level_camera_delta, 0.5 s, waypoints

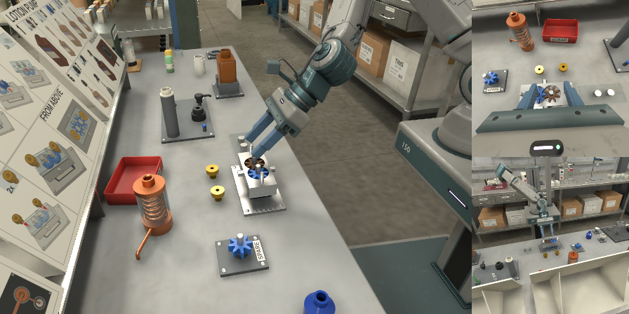R 26 388 599, -68 72 -13, -18 0 98, 53. Base. Camera 1296, -2 57 82, 100 4 0

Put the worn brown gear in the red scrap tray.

R500530500501500499471 B500500500
